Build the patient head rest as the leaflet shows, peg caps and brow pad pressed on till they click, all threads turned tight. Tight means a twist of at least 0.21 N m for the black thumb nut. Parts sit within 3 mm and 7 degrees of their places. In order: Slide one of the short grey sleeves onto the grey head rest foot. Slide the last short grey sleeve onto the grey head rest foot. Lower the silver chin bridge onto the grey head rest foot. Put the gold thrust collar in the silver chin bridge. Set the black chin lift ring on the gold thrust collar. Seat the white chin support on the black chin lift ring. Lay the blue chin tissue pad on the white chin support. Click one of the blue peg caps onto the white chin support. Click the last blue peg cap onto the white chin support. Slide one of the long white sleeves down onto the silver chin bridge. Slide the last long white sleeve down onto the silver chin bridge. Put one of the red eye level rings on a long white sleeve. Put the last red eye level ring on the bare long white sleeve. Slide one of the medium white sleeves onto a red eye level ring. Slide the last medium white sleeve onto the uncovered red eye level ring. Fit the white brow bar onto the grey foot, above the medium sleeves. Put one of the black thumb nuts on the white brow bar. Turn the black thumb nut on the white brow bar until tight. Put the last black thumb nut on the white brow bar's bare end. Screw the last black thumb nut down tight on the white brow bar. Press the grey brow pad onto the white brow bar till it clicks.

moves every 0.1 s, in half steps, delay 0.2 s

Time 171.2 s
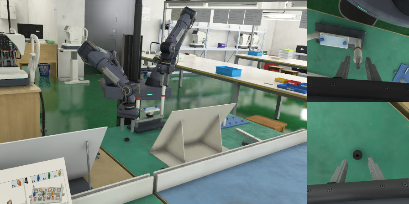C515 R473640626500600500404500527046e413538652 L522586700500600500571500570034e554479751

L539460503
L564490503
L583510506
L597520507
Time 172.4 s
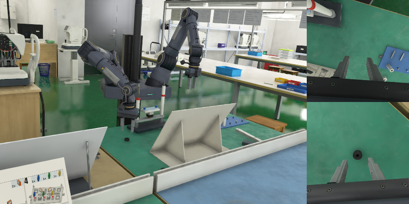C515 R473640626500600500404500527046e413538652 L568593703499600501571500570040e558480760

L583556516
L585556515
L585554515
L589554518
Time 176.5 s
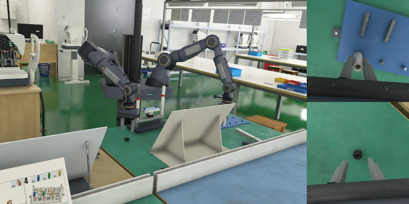C515 R473640626500600500404500527046e413538652 L628645713500600500571500570021e597518737

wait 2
L499480502
L497460500
L487436497
L471422494
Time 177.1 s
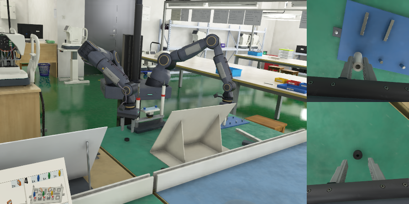C515 R473640626500600500404500527046e413538652 L628643713500600500571500570021e597517738

L449424487
L428434478e451440506
L413444473e449446502
L405450471e447450498
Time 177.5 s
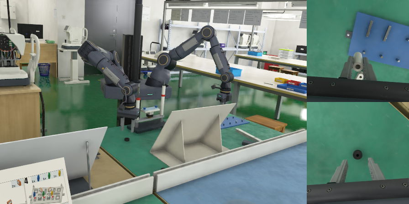C515 R473640626500600500404500527046e413538652 L620627710500600500571500570021e589505740

L402456472e448456497
L400456470e449460500
L400456470e451464504
L400456470
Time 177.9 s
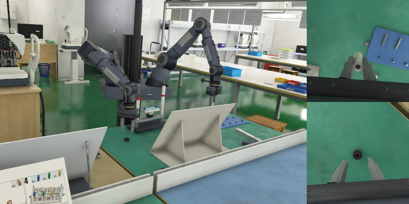C515 R473640626500600500404500527046e413538652 L599617704500600500571500570021e577494741

L400458470
L399458469
L402458472
L400456470
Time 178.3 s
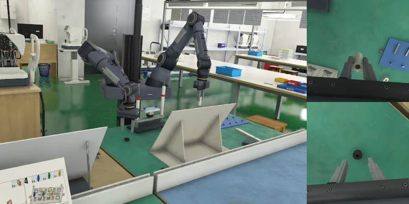C515 R473640626500600500404500527046e413538652 L578607697500600500571500570021e566486742

L402458472
L403458470
L400456470
L402458472
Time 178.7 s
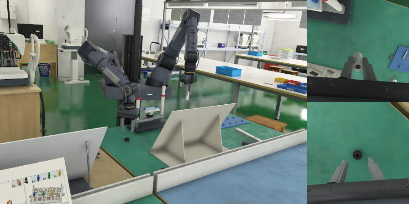C515 R473640626500600500404500527046e413538652 L556598691500600500571500570021e559482744

L403458470
L403458470
L402458472
L400458470
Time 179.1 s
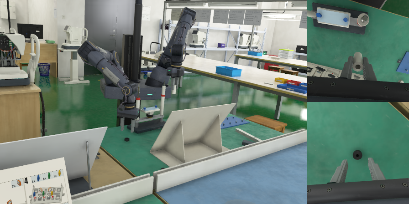C515 R473640626500600500404500527046e413538652 L534589684500600500571500570021e553480742

L403458470
L405458471
L402458472
L403458473
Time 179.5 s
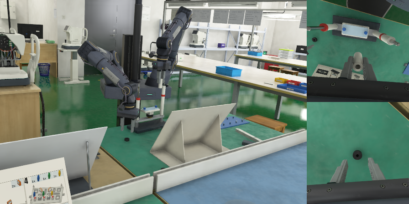C515 R473640626500600500404500527046e413538652 L513579677500600500571500570021e546480736

L415462475
L425468478
L449478487
L469486493
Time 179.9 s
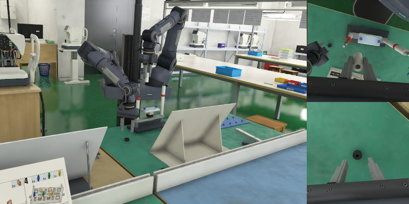C515 R473640626500600500404500527046e413538652 L492571671500600500571500570021e537481729

L487492497
hold
hold
hold
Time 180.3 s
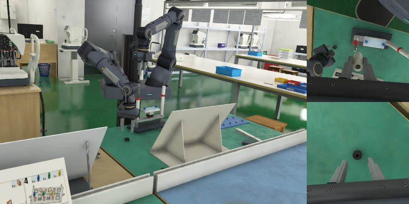C515 R473640626500600500404500527046e413538652 L486568669500600500571500570021e532482726

hold
hold
L505500504
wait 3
L492506501
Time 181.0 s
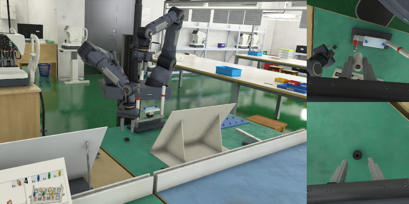C515 R473640626500600500404500527046e413538652 L487569669500600500571500570021e533481726

L483514499
L484522497e494510479
L493526499
L499528502
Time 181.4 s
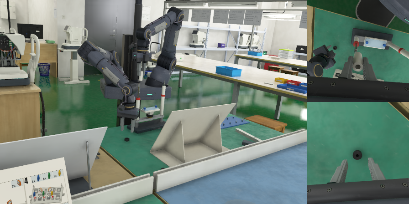C515 R473640626500600500404500527046e413538652 L485570669500600500571500570021e531482725

L500528503
L500522503
L502514501
L502506501
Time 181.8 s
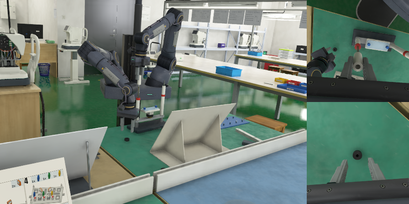C515 R473640626500600500404500527046e413538652 L484576668500600500571500570021e530484722

L503504503
hold
hold
L503502500
L504500498
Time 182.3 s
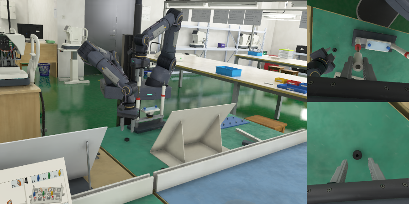C515 R473640626500600500404500527046e413538652 L484578668500600500571500570021e530484721

L505500504
L502500510
L498500509
L495500503
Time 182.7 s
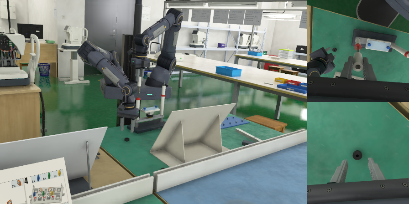C515 R473640626500600500404500527046e413538652 L484578668500600500571500570021e530484721

L500500497
L505500497
L506500502
L501500508
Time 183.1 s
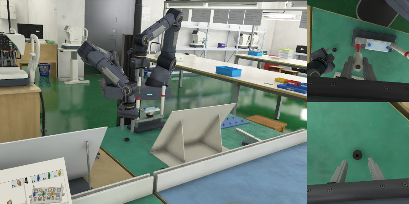C515 R473640626500600500404500527046e413538652 L484578668500600500571500570021e530484721

L496498505
L496498499
L499500502
L502502504
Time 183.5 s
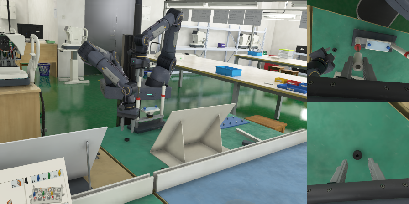C515 R473640626500600500404500527046e413538652 L484578668500600500571500570021e530484721

hold
hold
hold
L500514503
L500534503
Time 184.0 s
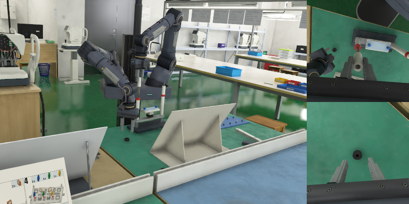C515 R473640626500600500404500527046e413538652 L484579668500600500571500570021e530484721

L500554503
L500566503
L500556503
L500538503
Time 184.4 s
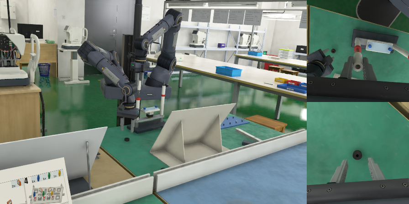C515 R473640626500600500404500527046e413538652 L484585668500600500571500570021e528486718

L500522503498500499500
L500512503498500499513
hold
hold
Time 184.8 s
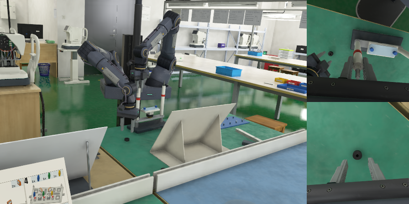C515 R473640626500600500404500527046e413538652 L484595668500600500571500570021e526488714

hold
L500500503
hold
hold
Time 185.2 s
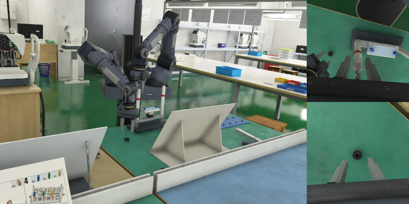C515 R473640626500600500404500527046e413538652 L484596668500600500571500570034e525488714

hold
L502482501
L502462501
L500438503
L502422504500500500508
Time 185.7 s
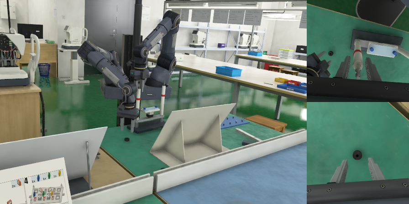C515 R473640626500600500404500527046e413538652 L484593668501600500571500570034e526488714

L510424503
L524438502
L554466500
L582494500
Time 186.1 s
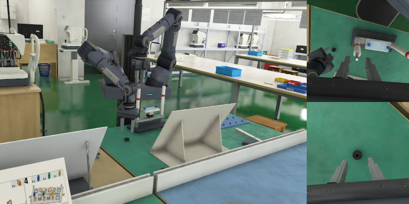C515 R473640626500600500404500527046e413538652 L485578668500600500571500570034e529484721

L600510501
L605518501500502500500
L608522503498502499500
L606522503498502499500
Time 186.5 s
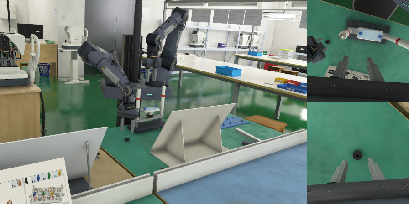C515 R473640626500600500404500527046e413538652 L503577668500600500571500570042e538482727

L606524503498504499500
L606528503498504496500
L606532503498504496500e539510506
L604534505497506497500
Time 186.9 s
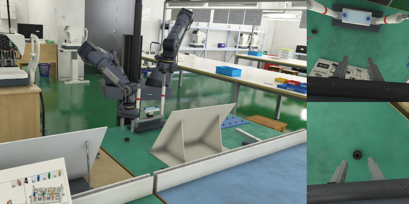C515 R473640626500600500404500527046e413538652 L527583668501600499573500568042e548482731

L603536506497506497500
L602538508495506496500
L599540508495508496500
L602540511495508496500
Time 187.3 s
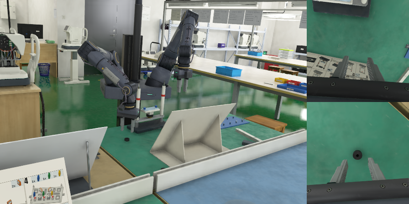C515 R473640626500600500404500527046e413538652 L550591668502600497576500565042e556484733

L602540511495508496500
L599538511497508495500
L599538511498508496500
L602536511497506497500
